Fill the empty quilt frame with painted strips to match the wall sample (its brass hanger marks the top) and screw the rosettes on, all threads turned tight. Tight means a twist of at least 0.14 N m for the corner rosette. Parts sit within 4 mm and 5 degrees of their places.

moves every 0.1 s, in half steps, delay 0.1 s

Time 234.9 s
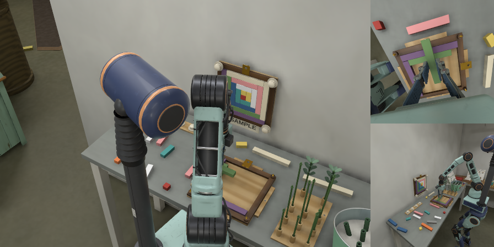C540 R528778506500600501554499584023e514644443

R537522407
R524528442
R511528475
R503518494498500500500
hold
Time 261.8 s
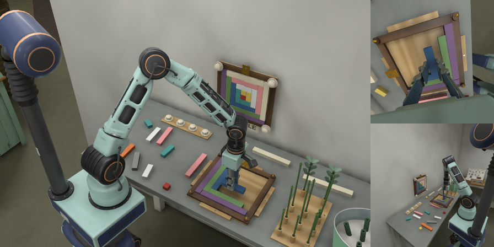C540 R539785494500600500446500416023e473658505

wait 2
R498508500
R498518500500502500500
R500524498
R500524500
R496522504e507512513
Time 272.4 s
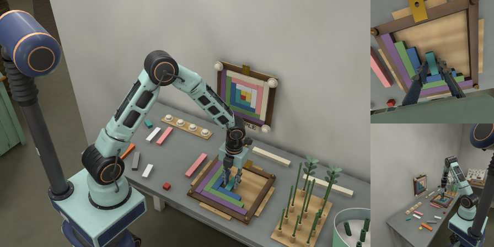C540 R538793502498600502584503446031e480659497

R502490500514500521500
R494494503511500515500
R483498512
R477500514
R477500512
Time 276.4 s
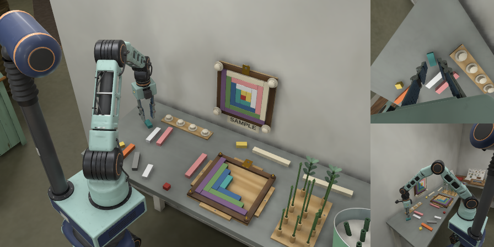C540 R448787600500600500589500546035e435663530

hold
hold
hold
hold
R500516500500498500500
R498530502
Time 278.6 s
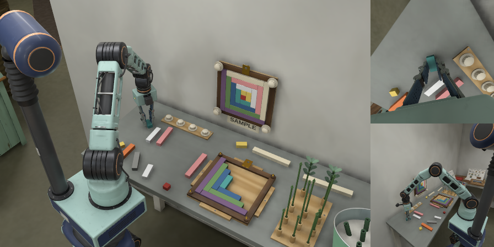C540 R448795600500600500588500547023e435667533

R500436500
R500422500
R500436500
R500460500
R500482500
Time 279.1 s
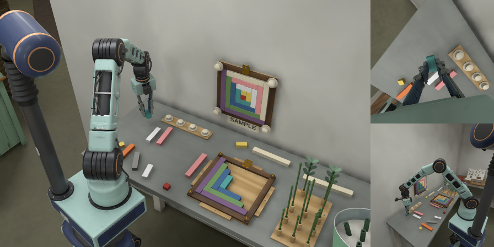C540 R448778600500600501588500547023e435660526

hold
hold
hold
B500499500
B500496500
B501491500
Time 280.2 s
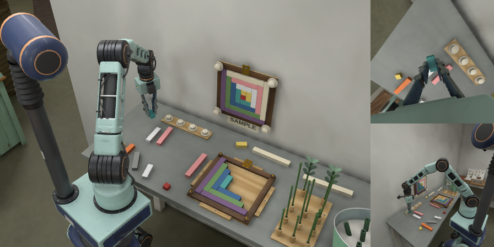C540 R455777594500600500588500547023e443660520

B503470500
B503467500
B503465500
B503464500
B504463499
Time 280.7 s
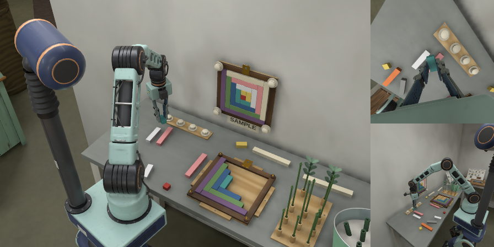C540 R469777583500600500588500547023e458659508

B504462499
B504463500
B503463500
B503465500
B503467500
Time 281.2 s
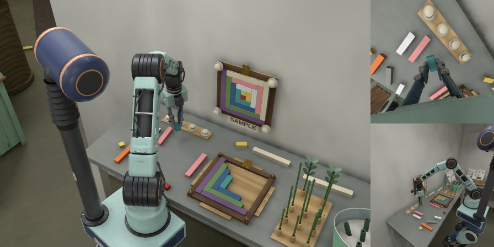C540 R486777571500600500588500547023e474659496

B503468500
B503471500
B502474500
B502478500
B502482500
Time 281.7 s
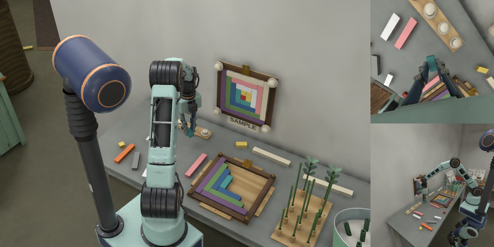C540 R498777561500600500588500547023e486659486

B502486500
B501490500
B500494500
hold
hold
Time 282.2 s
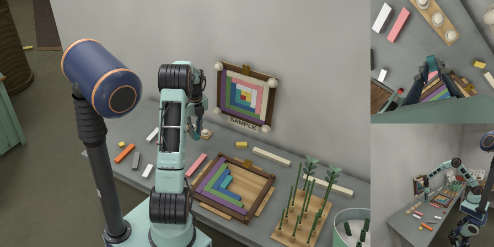C540 R503777557500600500588500547023e490659483

hold
hold
hold
R512500483500498500500
R526500460500494500500
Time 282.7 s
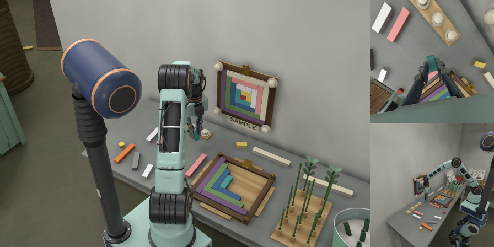C540 R504777556500600500588500548023e490659483

R545500434500486500500
R559502411500480500500
R566502402500476500500
R566502398498472500500
R566502398496472500500
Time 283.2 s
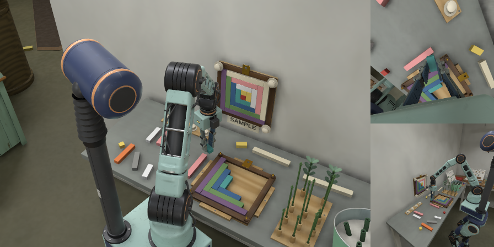C540 R519777533500600501577499564023e498649469

R566504398498472500500
R568504398498472500500
R566506400498472500500
R559514409498478500500
R552524421498482500500
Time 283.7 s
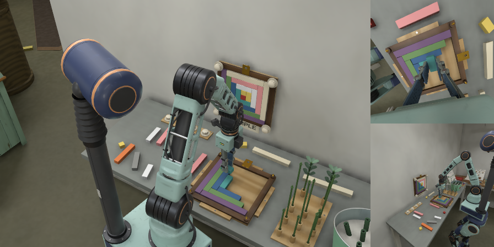C540 R537779505499600501559500581023e505644455

R533528451498490498500
R514528479498496498500
R502518496
R500508500
hold
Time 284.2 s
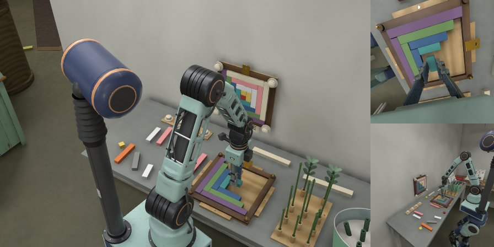C540 R542785499500600500554500584023e509645455

hold
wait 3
R500510500
R498520500500498502500
R498526500e508510519
R498526502502500500500
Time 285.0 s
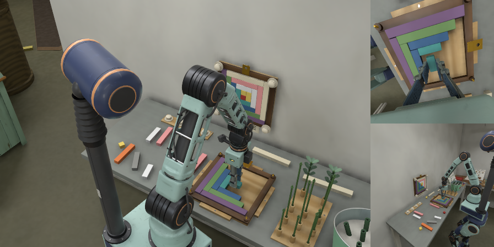C540 R542789499499600500554501584023e510647458

R496522504
R494518503
R496512504
R498506502500500500510
R500502500500500500508
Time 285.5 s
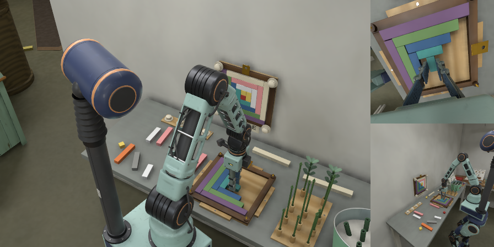C540 R541793499499600501554500584025e511649461

hold
hold
R500500500498500502500
R502494500487500509500
R504488502479500514500
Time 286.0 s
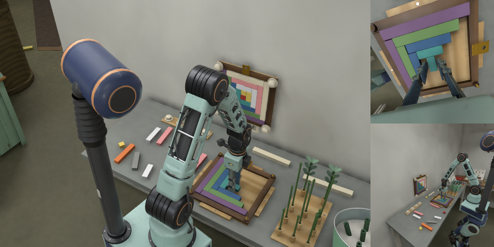C540 R541793499497600497554505584031e512650462

R502488500479500512500
R497494492485500509500
R492500483491500505500
R486502477
R484500478
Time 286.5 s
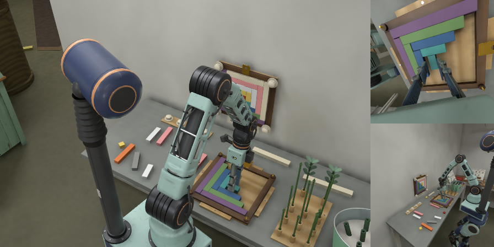C540 R539791496489598485553519583031e514652465

R489498487
R496500498
R502496504
R503486506
R504476504
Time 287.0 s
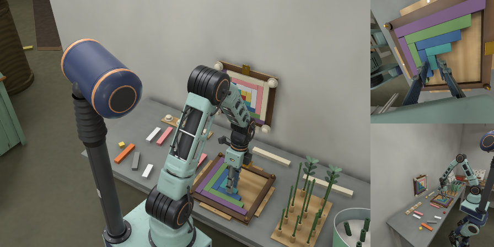C540 R538790495489598485553519583031e513651463

R502482502
hold
hold
R494484499500500500504
R480468500
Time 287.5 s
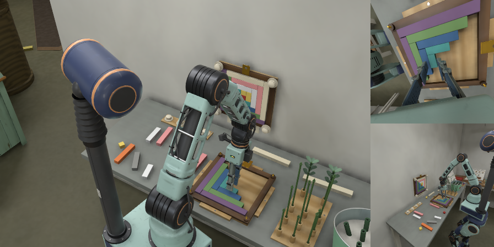C540 R538786496489598485553519583032e511649461

R441468506502500498500
R404480511504502496500
R386490511507502495500
R384496511509502495500
R384500513511504495500
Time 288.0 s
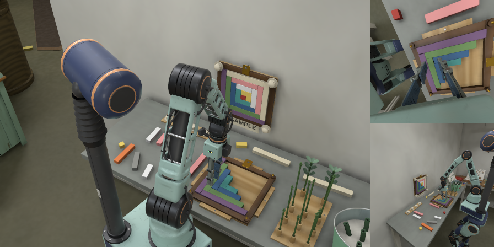C540 R513781498493599490555512583035e498642454

R382502512511504495500
R382502512509502495500
R384502513509502495500
R392510511508504497500
R406520511506502497500
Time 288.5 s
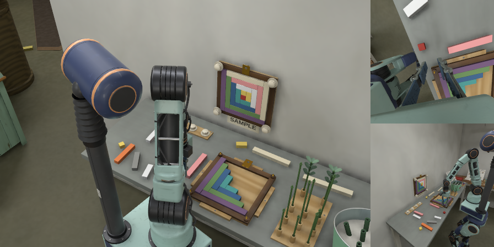C540 R482782502500600499558501581035e485640451

R443528506
R476528504502502502500
R494516501502502502500
R500506500
hold
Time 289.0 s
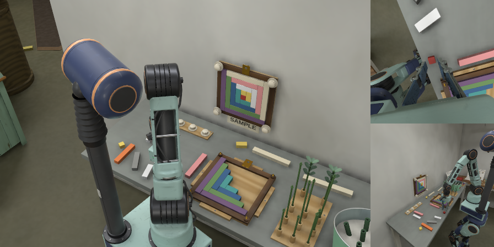C540 R474787503501600500559499581035e482642457

hold
hold
hold
hold
R500512500500500502500
R498526500
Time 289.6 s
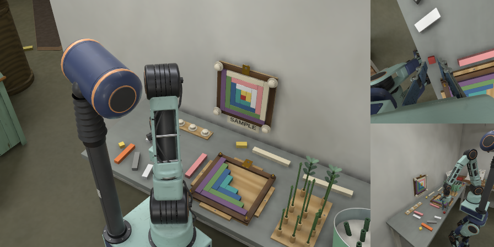C540 R474788503500600500559500581035e483643458

R498532500e493514531
R498528500500500502500e491514527
R500520500e496510520
R502512500500500500479e499506512
hold
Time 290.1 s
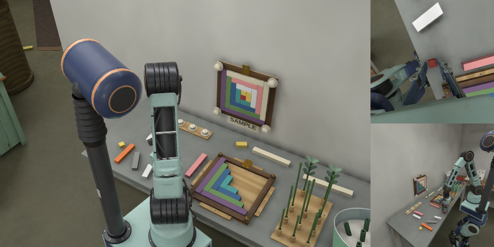C540 R474795503499600500559501581035e482646464

hold
hold
hold
hold
R500498500
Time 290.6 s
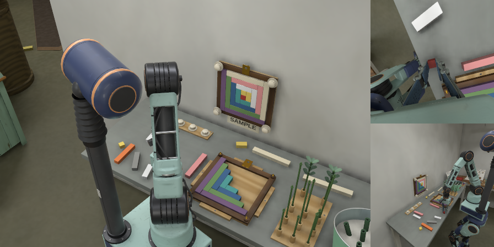C540 R474795503499600500559501581023e482646464

R500480500
R504458500
R524436500
R550426503500498500500
R580444504
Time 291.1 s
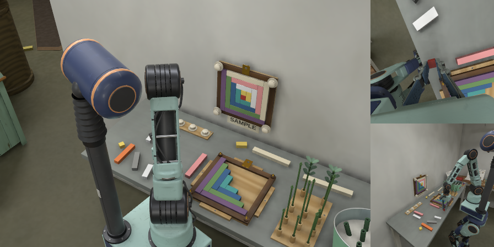C540 R479782503499600501558500581023e485640451

R604474504498498500500
R616492506498498498500
R620498506498496498500
R620500506
R618502506500498498500
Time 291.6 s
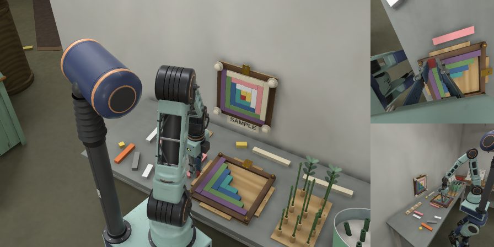C540 R510778504498600500556501583023e494641450

R616502506500498498500
R614504505500498498500
R608514505500498498500
R592524505
R556528504500498496500
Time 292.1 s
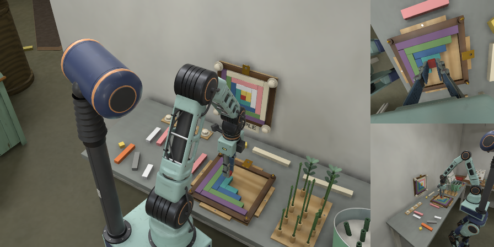C540 R539781505498600500554501584023e507646457

R522526502
R504516500
R500508500
hold
hold
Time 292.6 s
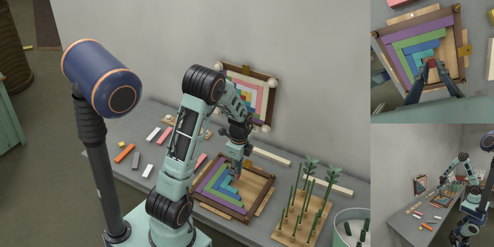C540 R542785506500600500554500584023e510648459

hold
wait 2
R498508500500500502500
R496518498
R498524498
R498524500502502500500
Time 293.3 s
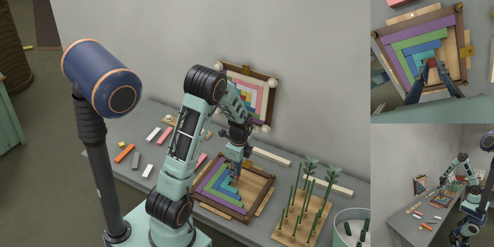C540 R542789505499600500554501584023e511649461

R496522504
R494518503500500500500
R496512504
R500506502500500500510
R500504500500500500508
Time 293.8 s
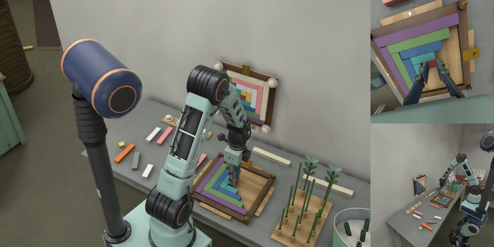C540 R541793506499600500554501584023e513651464

hold
R498500500
R500498502498500502500
R502492502489500509500
R502488502479500514500e509520527
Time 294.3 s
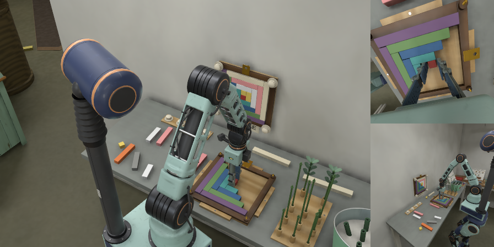C540 R541792506496600496554505584031e514652465

R500490500479500514500e507522529
R497496494485500509500
R490500481491500505500
R483500472
R479502468498500502500
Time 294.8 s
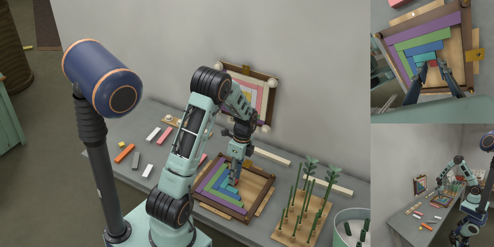C540 R541791506490599486554517583034e514654468

R477502468
R482504476
R500498502
R501488506
R502478504
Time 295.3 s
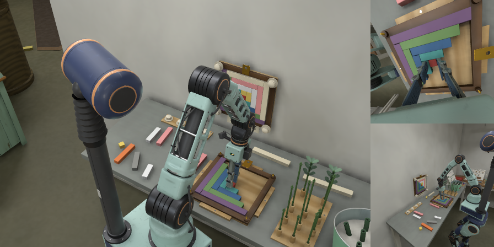C540 R539790502489598485553519582031e513653466

R500482502
hold
hold
hold
R496482504500500500504
